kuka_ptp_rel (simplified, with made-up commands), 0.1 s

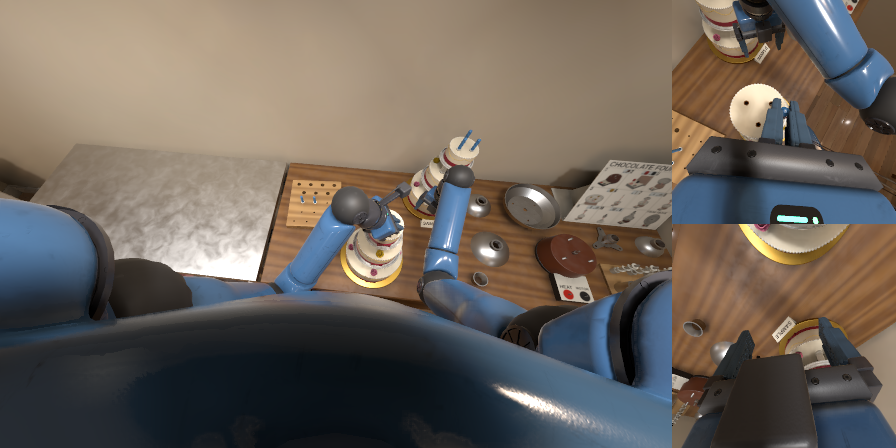R joints 11 15 93 0 -108 -150, 515 -299 235, 0 0 -100, 65 76 0, 94. L joints -43 7 132 16 -102 163, 364 -129 424, 23 -59 -78, -93 -37 1, 11. Torso joints 835. Base. Camera 91 6 979, 42 5 -90, 11 -99 0

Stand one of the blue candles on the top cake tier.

R: PTP_REL {A1 0.04, A2 0.05, A3 -0.11, A4 0.02, A5 0.04, A6 -0.04}
L: PTP_REL {A1 0.35, A2 0.86, A3 -1.50, A4 0.16, A5 0.58, A6 -0.76}
L: GRIP(7.0)
